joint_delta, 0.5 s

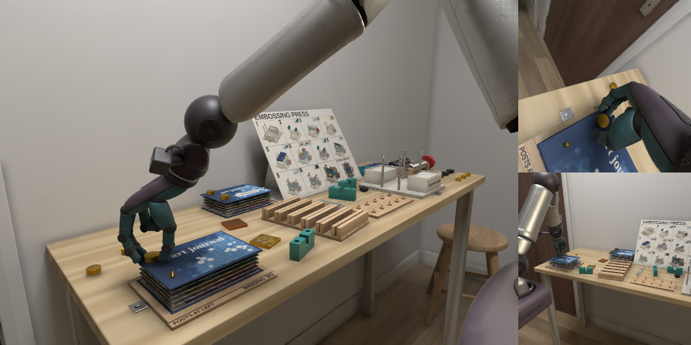R joints 9 36 38 100 -45 18 23, 564 220 63, 0 -2 -100, 84 54 -1, 31, tips 16 24 125, 23 70 125, 6 70 125, -10 40 66, -22 39 60. Torso joints 585. Base. Camera 83 433 298, 71 -67 -21, -69 -72 -3

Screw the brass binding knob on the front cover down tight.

R668630717459513582215501t498499499i500500500m499500500r500500500l500500500 B500500500
